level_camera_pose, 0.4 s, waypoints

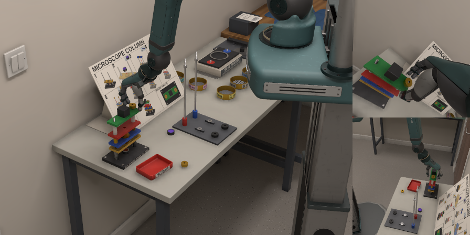R -152 1030 1748, 0 100 0, -77 0 64, 49, tips 15 13 125, 24 78 125, 6 78 125. Base. Camera 1220, 0 53 85, 100 0 0
R462758687500600500423500564049t500500500i500500500m500500500 B500500500

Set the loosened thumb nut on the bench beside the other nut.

R462758687500600500423500564034t500508500i500492500m500492500
